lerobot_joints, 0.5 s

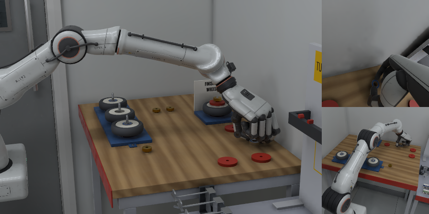R joints 12 50 54 -37 51 37, 874 -217 4, 9 8 -99, 66 -75 0, 12, tips 24 42 155, 25 88 157, 9 62 105, -14 57 94, -30 55 85. Torso joints 383. Base. Camera 220 -1579 590, 24 92 -30, 97 -26 -2
{"j1.pos": 12.4, "j2.pos": 49.6, "j3.pos": 54.4, "j4.pos": -37.0, "j5.pos": 51.4, "j6.pos": 37.2, "grip.pos": 9, "thumb_x.pos": 24.0, "thumb_y.pos": 41.6, "thumb_z.pos": 154.8, "index_x.pos": 24.7, "index_y.pos": 88.2, "index_z.pos": 157.1, "middle_x.pos": 8.9, "middle_y.pos": 61.5, "middle_z.pos": 105.2, "ring_x.pos": -14.1, "ring_y.pos": 57.0, "ring_z.pos": 94.2, "little_x.pos": -29.9, "little_y.pos": 55.1, "little_z.pos": 84.6, "t1.pos": 383.4, "forward.pos": 0.0, "left.pos": 0.0, "turn_left.pos": 0.0}

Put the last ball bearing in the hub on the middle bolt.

{"j1.pos": 12.0, "j2.pos": 46.6, "j3.pos": 56.9, "j4.pos": -37.3, "j5.pos": 52.2, "j6.pos": 37.2, "grip.pos": 0, "thumb_x.pos": 24.8, "thumb_y.pos": 47.1, "thumb_z.pos": 152.5, "index_x.pos": 26.0, "index_y.pos": 82.4, "index_z.pos": 154.6, "middle_x.pos": 9.0, "middle_y.pos": 61.6, "middle_z.pos": 96.4, "ring_x.pos": -14.0, "ring_y.pos": 56.8, "ring_z.pos": 86.7, "little_x.pos": -29.2, "little_y.pos": 56.6, "little_z.pos": 78.6, "t1.pos": 383.6, "forward.pos": 0.2, "left.pos": 0.0, "turn_left.pos": 0.0}
